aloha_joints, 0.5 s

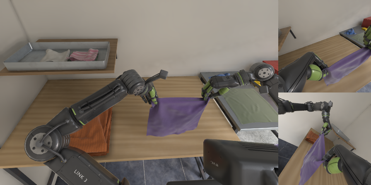R joints 96 49 -58 95 123 -77 -23, 441 -121 317, 5 30 -95, 19 93 30, 0, tips 13 50 120, 19 56 126, 4 57 126, -13 49 122, -28 52 109. L joints 133 54 -97 111 106 -68 68, 433 123 318, -6 -43 -90, -100 6 4, 0, tips 13 -41 125, 22 -51 126, 2 -49 126, -13 -47 122, -28 -49 109. Torso joints 304. Base. Camera -49 228 777, 76 -5 -65, -5 -100 1
[2.326, 0.936, -1.696, 1.943, 1.848, -1.189, 1.181, 0.00, 0.013, -0.041, 0.125, 0.022, -0.051, 0.126, 0.002, -0.049, 0.126, -0.013, -0.047, 0.122, -0.028, -0.049, 0.109, 1.676, 0.852, -1.004, 1.654, 2.143, -1.337, -0.405, 0.00, 0.013, 0.050, 0.120, 0.019, 0.056, 0.126, 0.004, 0.057, 0.126, -0.013, 0.049, 0.122, -0.028, 0.052, 0.109, 0.304, 0.000, 0.000, 0.000]

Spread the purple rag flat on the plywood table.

[2.250, 0.949, -1.729, 2.008, 1.779, -1.150, 1.149, 0.00, 0.019, -0.073, 0.109, 0.018, -0.031, 0.117, 0.005, -0.038, 0.121, -0.013, -0.048, 0.122, -0.028, -0.050, 0.109, 1.570, 0.909, -1.023, 1.744, 2.114, -1.255, -0.450, 0.01, 0.018, 0.068, 0.110, 0.020, 0.037, 0.118, 0.005, 0.048, 0.122, -0.013, 0.049, 0.122, -0.028, 0.052, 0.109, 0.308, 0.000, 0.000, 0.000]
